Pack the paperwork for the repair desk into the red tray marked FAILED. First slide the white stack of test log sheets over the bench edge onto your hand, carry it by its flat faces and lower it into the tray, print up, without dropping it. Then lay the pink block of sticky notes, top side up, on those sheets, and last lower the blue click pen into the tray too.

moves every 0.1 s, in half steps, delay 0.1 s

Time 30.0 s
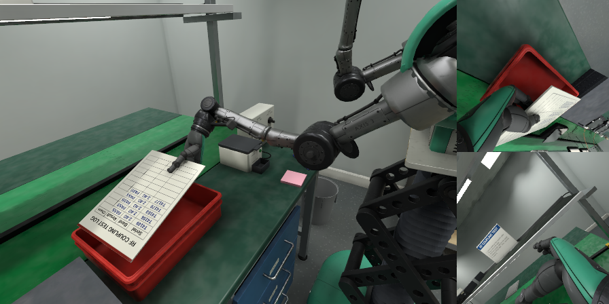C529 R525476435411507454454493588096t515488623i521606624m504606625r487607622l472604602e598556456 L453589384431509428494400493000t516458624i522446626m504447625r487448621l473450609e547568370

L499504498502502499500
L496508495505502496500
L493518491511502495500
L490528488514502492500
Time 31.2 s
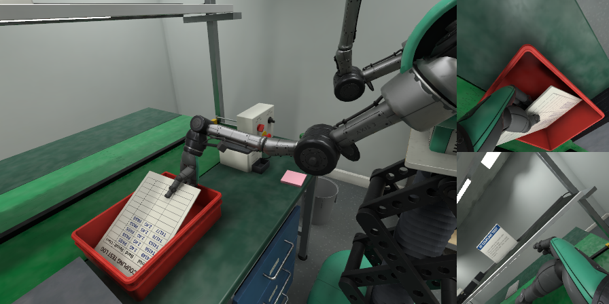C529 R525476435411507454454493588096t515488623i521606624m504606625r487607622l472604602e598556456 L449607380432530433482405476000t516459624i523446625m503447625r487448621l473450609e546569367

L502510501516500489500
L503512503519500486500
L501512504521500486500
L503514503523500485500
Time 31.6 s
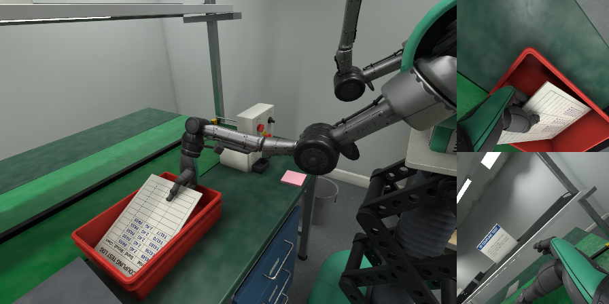C529 R525476435411507454454493588096t515488623i521606624m504606625r487607622l472604602e598556456 L449610380435544438474410464000t516459624i523447625m503447625r487447621l473448609e545569367

L503514503522498488500t499467483m501507497r501504499l502504498
L503514503520498488500
L503514503516498491500
L501510502511500495500i497518491r501506497l503508497
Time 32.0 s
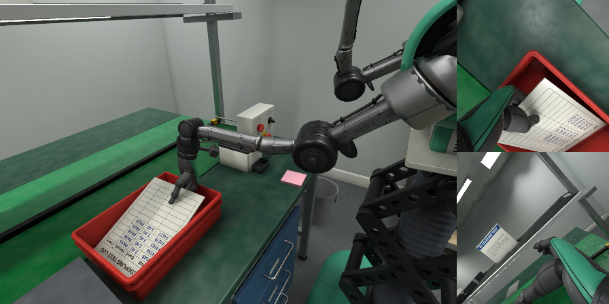C529 R525476435411507454454493588096t515488623i521606624m504606625r487607622l472604602e598556456 L450613382440557444466419453000t515459624i523447625m504446625r487445622l472443610e544567367

hold
L500502500506498498500
Li501517492m501506497r501505498l505508497
hold
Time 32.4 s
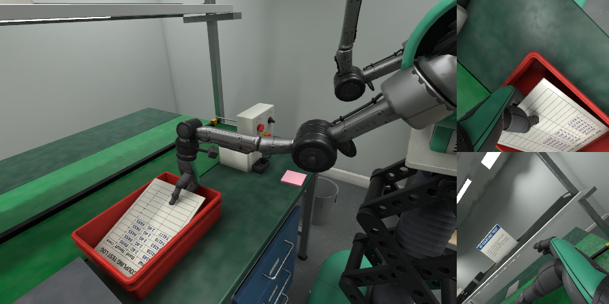C529 R525476435411507454454493588096t515488623i521606624m504606625r487607622l472604602e598556456 L451614382441560445465420451000t513460625i518448625m504447625r487446622l471443610e543567367

Lt500474488i502512495m500499500r500498500l503502499
Lt494512500i499493501m500493500r501493499l502487501
Lt492521501m500493500r501492500l502486501
Lt489534501i496485503m500488503r501485504l502486501
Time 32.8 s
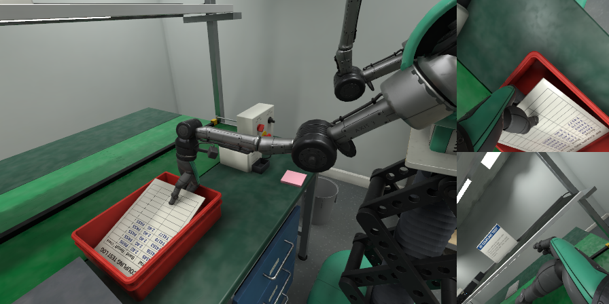C529 R525476435411507454454493588096t515488623i521606624m504606625r487607622l472604602e598556456 L450615382441560445465421450003t510462624i517445625m504443625r488442621l472436611e543567367

Lt492535499i497485503m500485505r500486503l500487499
Lt494525497i498485502m500485504r499485503l497487499
Lt496519496i498485501m500485503r498485501l496488498
Li498485500m500485502r498485501l495488498
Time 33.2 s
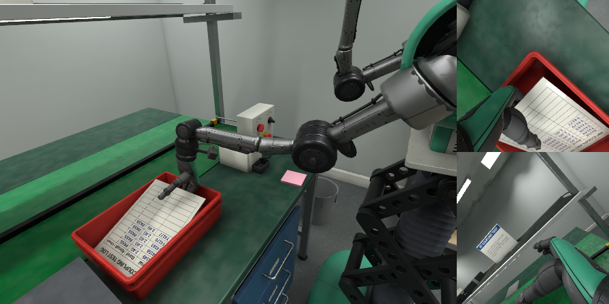C529 R525476435411507454454493588096t515488623i521606624m504606625r487607622l472604602e598556456 L450615382441561446465421449059t500501624i514427628m503426630r488424625l471418611e543567367

Li497485499m500484501r499485500l496488497
Li498492499m501484500r499485499l496488496
Li498494499m501484499r499485498
Li498494498m501484498r499485497l498494497
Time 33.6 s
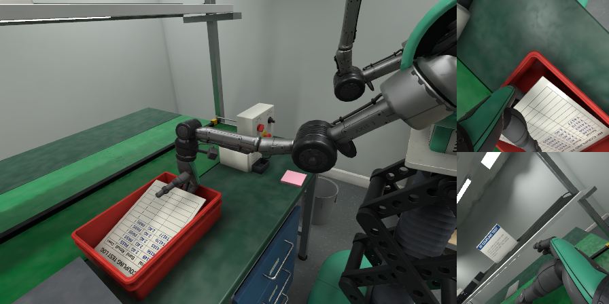C529 R525476435411507454454493588096t515488623i521606624m504606625r487607622l472604602e598556456 L450615382441561446465421449086t498509621i513411628m502405631r486404626l466404607e543567367

Li498494498m501484497r499485496l498494497
Li499494498m500484496r499485495l498494497
L500500500499498498500i499493499m500485495r499486494l498495497
L498500499497496497500m500485494r499486493l498494496
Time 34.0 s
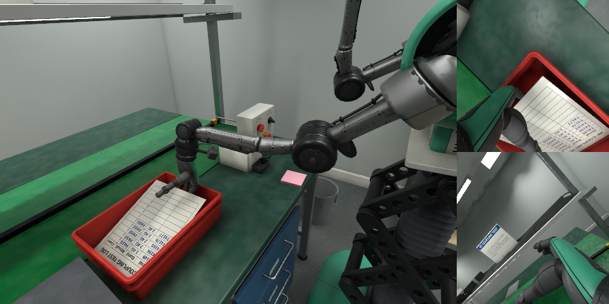C529 R525476435411507454454493588096t515488623i521606624m504606625r487607622l472604602e598556456 L450615382442561446465421449096t498509621i511408627m503384628r485385621l464397603e543567367

L495500497496494495500i499494498m500485493r499487492l498495497
L497502497493492491500i500494498m500486492r499489492l498495497
L496500495493490491500i500494497m500488492r499491493l498495496
L495500497495490491500i500493497m500490492r499491492l498495496
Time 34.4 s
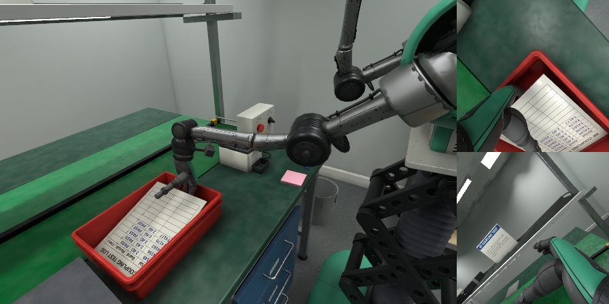C529 R525476435411507454454493588096t515488623i521606624m504606625r487607622l472604602e598556456 L450615381447561441463421451096t498509621i511399624m503367619r483369611l462392600e540563368

L498502499498492492500i499491496m500489491r499491491
Li499486494m500487489r499493493l498496496
L500502500501498498500i499486493m499487489l498495496
L500502500501500498500i500486493m499488489
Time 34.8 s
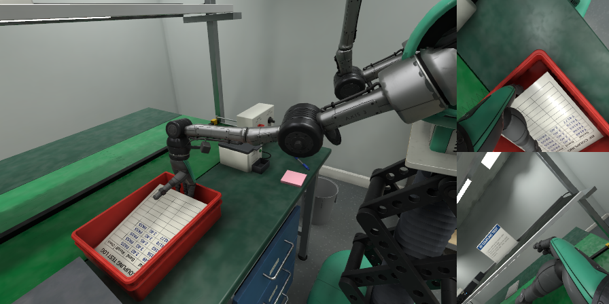C529 R525476435411507454454493588096t515488623i521606624m504606625r487607622l472604602e598556456 L449615381453563438463422450096t498509621i510386618m503359613r482359601l460389597e535557369

L500494500501500498500i501487492m499489488
L502482501i502487491m499492492l498496496
L500474500i502495496m500501501l498496495
L502476501502502499500i501495496m501509509l498496495
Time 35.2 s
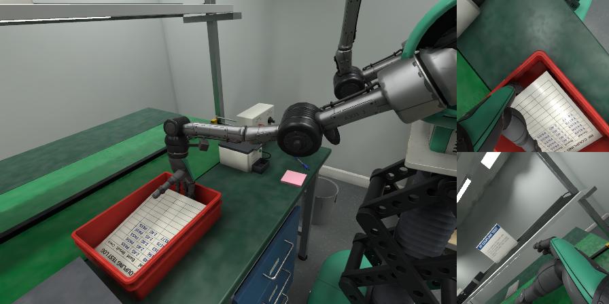C529 R525476435411507454454493588096t515488623i521606624m504606625r487607622l472604602e598556456 L449613381454564438462423449096t498510621i511369608m502347602r482358601l459385594e535557369

L500484500i500495495l498496496
Li498496495
L499498498t501500500i505495496r500500499l501496496
Li509494495l503496495
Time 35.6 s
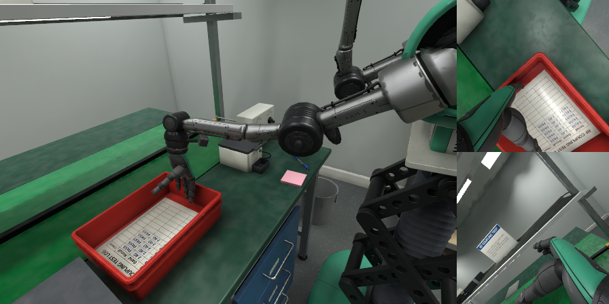C529 R525476435411507454454493588096t515488623i521606624m504606625r487607622l472604602e598556456 L449610381454565439461424448096t498509621i513366605m501354609r482358601l457381590e535557369

Lt508500502i508499501m502510508r502508507l506499500
L500496500501502498500t515500503i504529520m501540515r505530519l512515513
L499488496505504496500i501536523m501536512l511515513
L496476493509512493500t509500501m501527506e499496504
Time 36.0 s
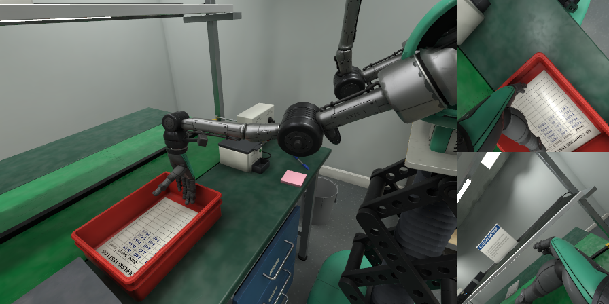C529 R525476435411507454454493588096t515488623i521606624m504606625r487607622l472604602e598556456 L449610381454566440460424448096t510509623i521376615m503380623r485376614l467387596e535557369

L493466491511522489500r501514505l503506504e498490509
L489452491513534486500t501500500m500503500l501504502e493482512
L489444491514546484500e489472513
L492446494512554482500m500501500e488466516
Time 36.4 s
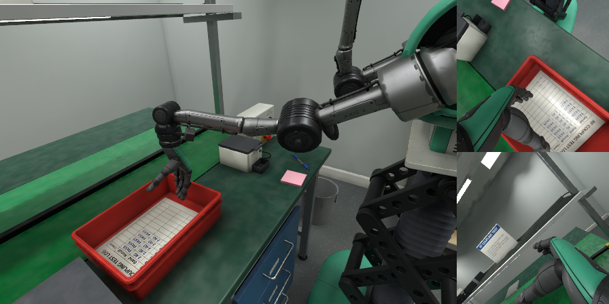C529 R525476435411507454454493588096t515488623i521606624m504606625r487607622l472604602e598556456 L447602379449574456443433452096t515509624i521397625m504396625r487395622l472397603e535555370

L495452497508558483500l500501501e487464512
L499464502506560484500l500499500e488468508
L500472508505562486500l500500501e490472509
L506484513501564487500e494482508
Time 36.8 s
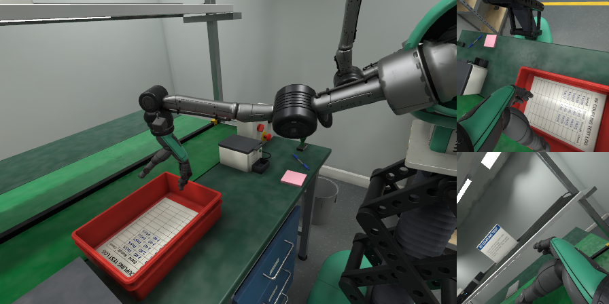C529 R525476435411507454454493588096t515488623i521606624m504606625r487607622l472604602e598556456 L446593380446582484420443479096t515509624i521397625m504397625r487396622l472398603e532548373

L508488514499566488500
L508488514499566488500
L506490515501564487500l500499500e496484499
L513494517499564490500e500494508
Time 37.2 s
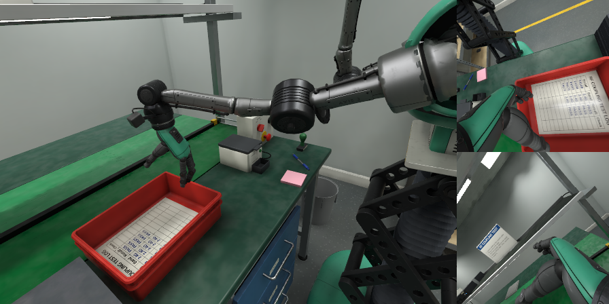C529 R525476435411507454454493588096t515488623i521606624m504606625r487607622l472604602e598556456 L448590384452587509415451521096t515509624i521397625m504397625r487396622l472398603e531545374

L522498521497566490500
L536504523493564491500e523534508
L548508524492564494500
L560516529493566496500e558556530
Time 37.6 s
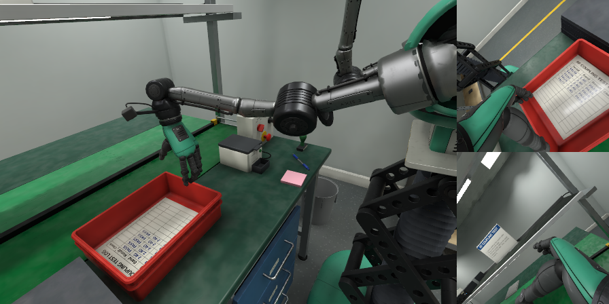C529 R525476435411507454454493588096t515488623i521606624m504606625r487607622l472604602e598556456 L455591389467591526433458561096t515509624i521397625m504397625r487396622l472397603e533548375

L569518531491566496500e571552538
L573520532489564497500e576550533
L571522532489564497500
L571522532489566497500
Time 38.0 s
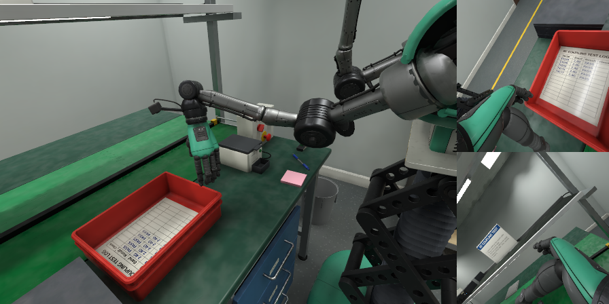C529 R525476435411507454454493588096t515488623i521606624m504606625r487607622l472604602e598556456 L470594396484593531469465588096t515509624i521397625m504397625r487396622l472397603e548560382

L571522530489566497500
L571522532489564497500e561550481
L571520532489564497500e554550469
L573522532489566499500e549550459
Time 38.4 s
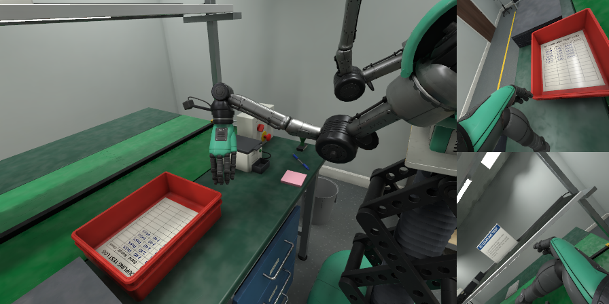C529 R525476435412507454453493588096t515488623i521606624m504606625r487607622l472604602e598556456 L486599403500596527515474595096t515509624i521397625m504397625r487396622l472397603e563571381

L571522532492566500500e544548448
L571522532497564503500e533546433
L573522530499564504500e523544419
L574522529504564507500e512540408
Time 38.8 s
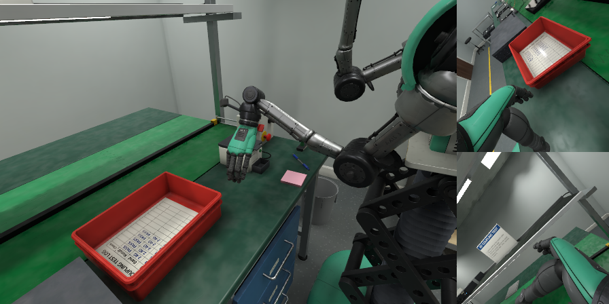C529 R525476435412507454453493588096t515488623i521606624m504606625r487607622l472604602e598556456 L502604410509598519559480578096t515509624i521397625m504397625r487396622l472397603e572581370

L574522529507564509500e506532403
L574524529509564510500e518524414
L573522530509564510500e527516424
L573522530511564509500
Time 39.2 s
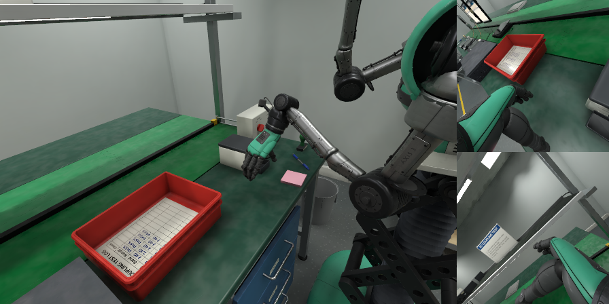C529 R525476435412507454453493588096t515488623i521606624m504606625r487607622l472604602e598556456 L519609416510598517590484540096t515509624i521397625m504397625r487396622l472397603e575588350

L571522530511564509500
L571522530510564512500
L571522530510564512500
L568524529511560509500e525500449
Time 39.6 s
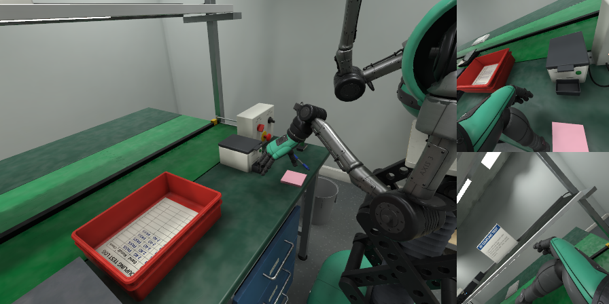C529 R525476435412507454454493588096t515488623i521606624m504606625r487607622l472604602e598556456 L536614423510598518599491491096t515509624i521397625m504397625r487396622l472397603e580590335

L561528527510556508500e551500467
L548530522508544508500e559500482
L534530518506532507500e556498493
L519528509503518503500e539498498
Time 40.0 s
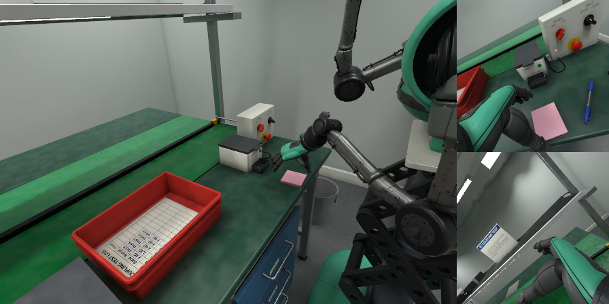C529 R525476435411507454454493588096t515488623i521606624m504606625r487607622l472604602e598556456 L548620428511598519589499455096t515509624i521397625m504397625r487396622l472397603e589590328

L507522502502508501500e520498499
L500514500
L498506501
hold
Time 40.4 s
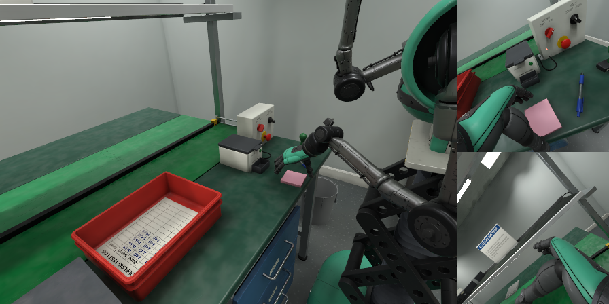C529 R525476435411507454454493588096t515488623i521606624m504606625r487607622l472604602e598556456 L550624429511597520586501449096t515509624i521397625m504397625r487396622l472397603e594589327

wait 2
Li499500500m500503500
Lt500501500i498499500m500519497r500513501l501504502
Lt500502499i496498499m500545482r500539493l502524506
Lt500502499i495498499m502553459r502560465l506555493
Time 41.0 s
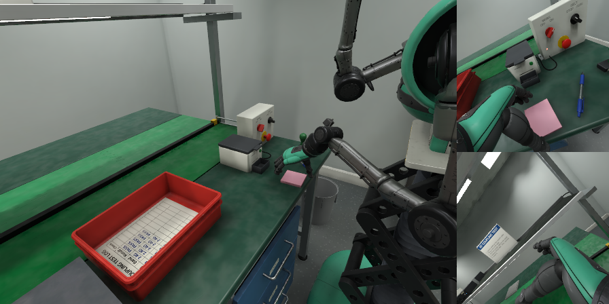C529 R525476435411507454454493588096t515488623i521606624m504606625r487607622l472604602e598556456 L550624429511597520586501449092t515510624i520396625m504409624r487404623l472400605e594589327

Lm502537455r503548448l507559465
Lm502515469r502522455l505536454
Lt500501500l501509464
Lm500501496
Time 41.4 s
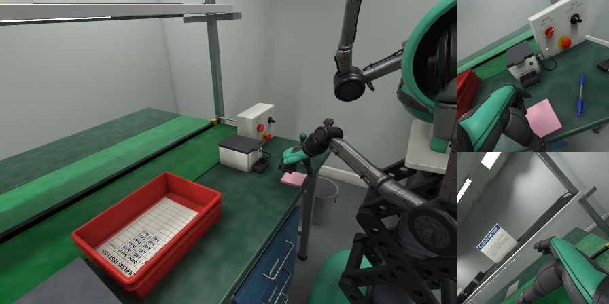C529 R525476435411507454454493588096t515488623i521606624m504606625r487607622l472604602e598556456 L550624429511597520586501449070t515511623i515395624m506456577r490460571l479463569e594589327

Lm500500498r500500498l500499496
Lr500500498l501500498
L501502502
L501508502
L501514504
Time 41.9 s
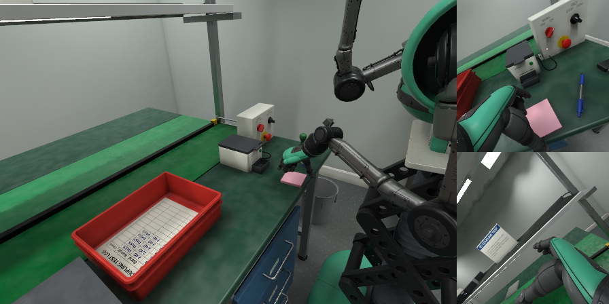C529 R525476435411507454454493588096t515488623i521606624m504606625r487607622l472604602e598556456 L550624429511597520586500449072t515512623i515395624m506456574r490460566l479461560e594589327

L500520506
L500524506
L499526504e487500497
L499522504e482500495
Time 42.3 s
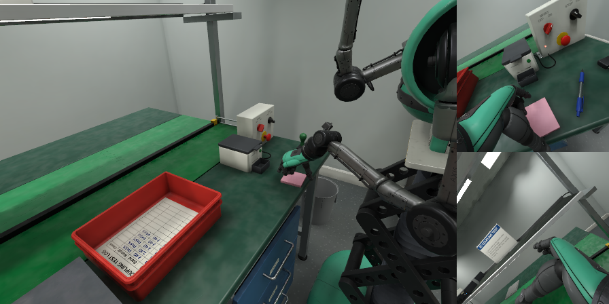C529 R525476435411507454454493588096t515488623i521606624m504606625r487607622l472604602e598556456 L550628430511597520586500449072t515512623i515395624m506456574r490460566l479461560e594590328

L498516501e484500496
L500510500
L502506499
hold
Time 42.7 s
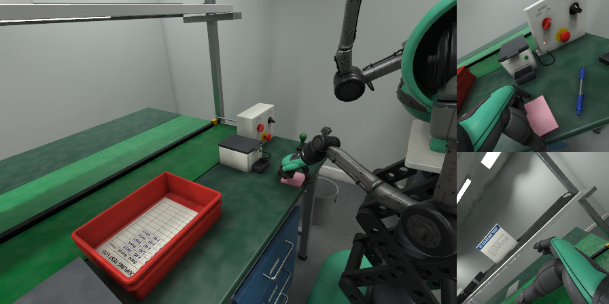C529 R525476435411507454454493588096t515488623i521606624m504606625r487607622l472604602e598556456 L550632431511597520586501449072t515512623i515394624m506456574r490460566l479461560e591590327

hold
hold
Lt500496501i500504501
Lt500491502i500509502
Lt500489501i500512502
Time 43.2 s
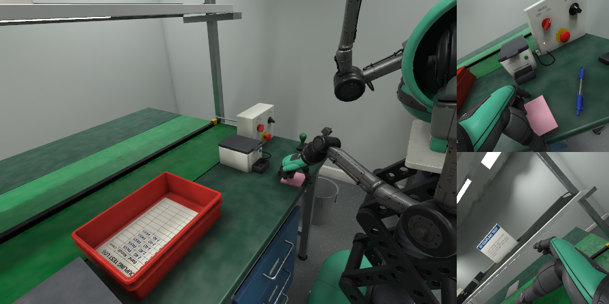C529 R525476435411507454454493588096t515488623i521606624m504606625r487607622l472604602e598556456 L550632431511597520586501449071t515512623i515394624m506456574r490460566l479461560e591590327

Lt500498501i500516501
Lt500497501i500515498
Lt500491501i500510502m500500499r500500499l500499499
Lt500483501i500513503m500500497r500500497l500500497
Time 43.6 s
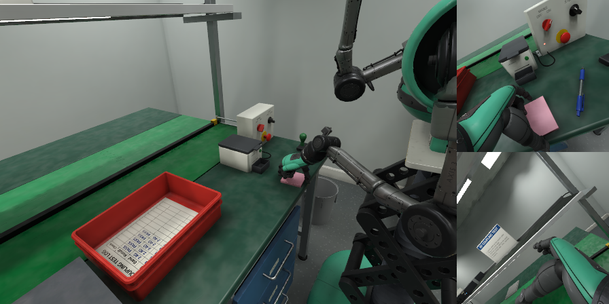C529 R525476435411507454454493588096t515488623i521606624m504606625r487607622l472604602e598556456 L550632431510597521586502449062t515507624i515404624m506456574r490460566l479461560e591590327

Lt500480501i500514503l501500497
L501508498t500485500i500514501m500500497r500500497l501500497
L500502500m500500497r500500497l501499497
L500494500m500500497
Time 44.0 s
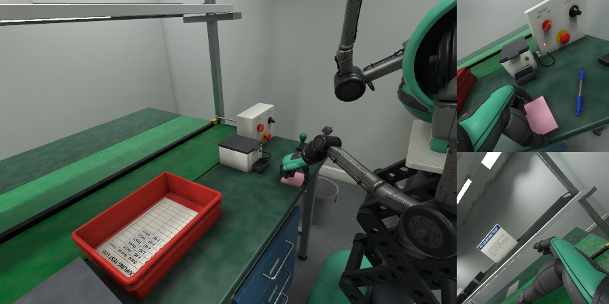C529 R526476434411507454454493588096t515488623i521606624m504606625r487607622l472604602e598556456 L550631431510597521586502449053t515500625i515408626m506456571r490460563l479461557e591590326

L498482501i501513501m500500497r500500497l500500498e507500509
L498470501t501486500i501512500m500500497r500499497l500500498e511500511
L502458499499502498500e514500513
L502458499i501513500m500500497r500499497l500499498e511502511
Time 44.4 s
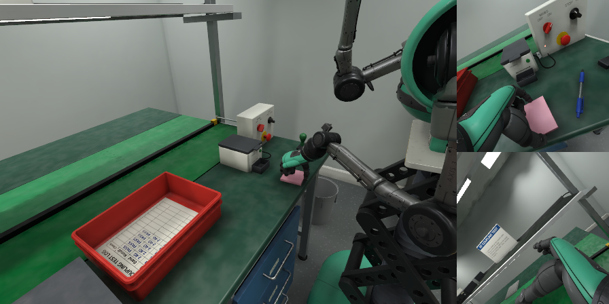C529 R525476435411507454454493588096t515488623i521606624m504606625r487607622l472604602e598556456 L550628431511597520586501449048t515497625i515411626m506456567r490460560l479460554e592590328

L500472500
hold
Lt500487500m500499498r500499499l500499499
hold
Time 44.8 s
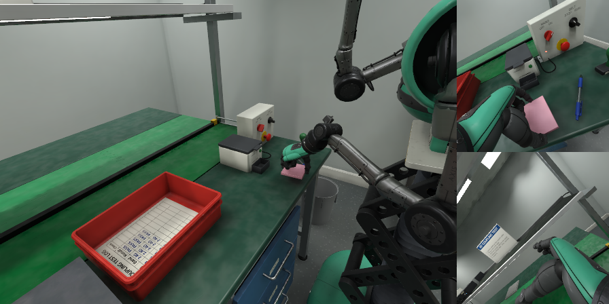C529 R525476435411507454454493588096t515488623i521606624m504606625r487607622l472604602e598556456 L550622431511597520586500449048t515497625i515411626m506456565r490459557l478459552e594590329

L498498499500498500500
L488494493500494500500r499498499
L474490482500490500500
L456482469499482502500
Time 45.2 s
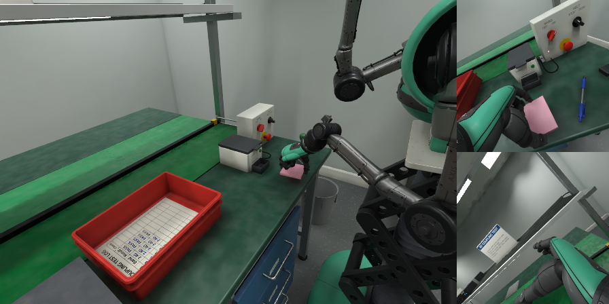C529 R525476435411507454454493588096t515488623i521606624m504606625r487607622l472604602e598556456 L548621430511597520587500451049t515497625i515411626m506455563r490457556l478459551e594590329

L436476457499474502500
L422470451501470502500
L412466445501466502500e493500506
L409466440499464502500e491500513
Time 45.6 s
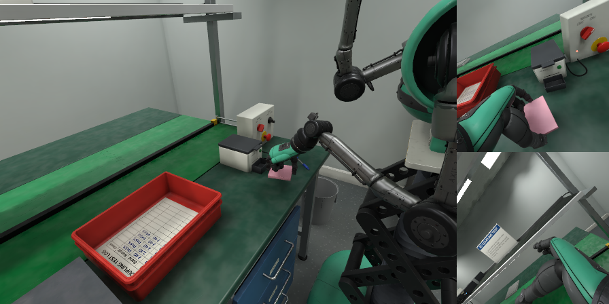C529 R525476435411507454454493588096t515488623i521606624m504606625r487607622l472604602e598556456 L533616420506597522595501469049t515497625i515411626m506455563r490457556l478458551e592590328

L409468440499464502500e485502514
L409470440499464502500
L409470440499464502500
L409470440501462502500
